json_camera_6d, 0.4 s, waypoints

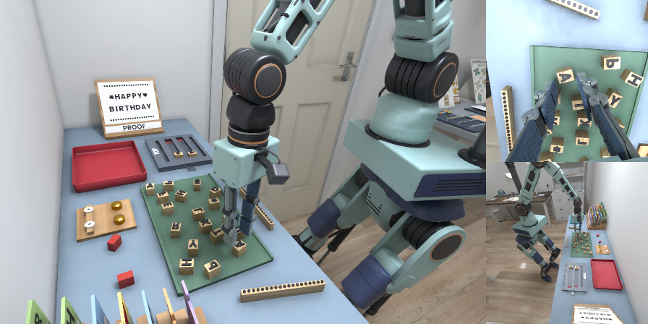R -8 125 518, -9 87 48, -68 30 -67, 30. Base. Camera 427, 9 -87 -48
{"arm": {"position": [-0.008, 0.125, 0.518], "rotation": [0.725, 0.383, -0.573, -0.684, 0.297, -0.666], "gripper": 0.030}, "base": [0.000, 0.000, 0.000]}

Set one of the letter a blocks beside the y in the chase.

{"arm": {"position": [-0.009, 0.139, 0.528], "rotation": [0.725, 0.383, -0.573, -0.684, 0.298, -0.666], "gripper": 0.030}, "base": [0.000, 0.000, 0.000]}
